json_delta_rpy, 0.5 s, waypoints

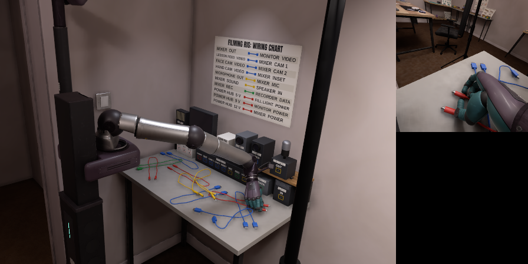R 568 -456 2, 20 -35 -91, -88 -48 0, 8, tips 17 31 106, 18 63 108, 6 44 74, -10 40 66, -21 39 60. Base. Camera -594 -1186 858, 66 67 -34, 72 -69 5

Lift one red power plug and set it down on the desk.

{"arm": {"position": {"x": 0.0, "y": 0.0, "z": -2.0}, "rotation": {"roll": -0.1, "pitch": 0.2, "yaw": 0.0}, "grip": 0.00, "thumb": {"thumb_x": 0.0, "thumb_y": 4.1, "thumb_z": 0.0}, "index": {"index_x": 0.9, "index_y": -9.5, "index_z": 0.1}, "middle": {"middle_x": 0.2, "middle_y": 0.1, "middle_z": -0.4}, "ring": {"ring_x": -0.4, "ring_y": 0.3, "ring_z": -0.4}, "little": {"little_x": 0.3, "little_y": 0.0, "little_z": 0.1}}, "base": {"forward": -0.4, "left": 0.0, "turn_left": 0.0}}
